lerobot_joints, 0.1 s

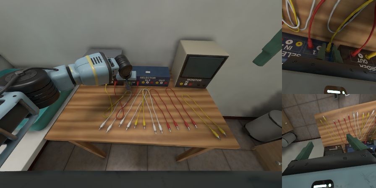R joints 162 61 -95 106 -60 115 -129, 400 -334 372, 0 0 -100, 0 100 0, 110. L joints 114 16 -96 71 68 -68 59, 679 82 48, 41 -1 -91, 3 100 0, 21. Torso joints 381. Base. Head 0 49. Camera 201 0 480, 66 0 -75, 0 -100 0
{"right_j1.pos": 161.7, "right_j2.pos": 61.0, "right_j3.pos": -94.9, "right_j4.pos": 105.9, "right_j5.pos": -59.5, "right_j6.pos": 114.8, "right_j7.pos": -129.2, "right_grip.pos": 100, "left_j1.pos": 114.3, "left_j2.pos": 16.1, "left_j3.pos": -95.8, "left_j4.pos": 70.6, "left_j5.pos": 67.6, "left_j6.pos": -68.3, "left_j7.pos": 58.5, "left_grip.pos": 19, "t1.pos": 380.9, "forward.pos": 0.0, "left.pos": 0.0, "turn_left.pos": 0.0, "pan.pos": 0.0, "tilt.pos": 48.8}

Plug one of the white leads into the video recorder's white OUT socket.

{"right_j1.pos": 161.7, "right_j2.pos": 61.0, "right_j3.pos": -94.8, "right_j4.pos": 105.9, "right_j5.pos": -59.5, "right_j6.pos": 114.8, "right_j7.pos": -129.2, "right_grip.pos": 100, "left_j1.pos": 114.4, "left_j2.pos": 16.4, "left_j3.pos": -95.7, "left_j4.pos": 71.0, "left_j5.pos": 67.7, "left_j6.pos": -68.3, "left_j7.pos": 58.1, "left_grip.pos": 19, "t1.pos": 380.9, "forward.pos": 0.0, "left.pos": 0.0, "turn_left.pos": 0.0, "pan.pos": 0.0, "tilt.pos": 48.8}
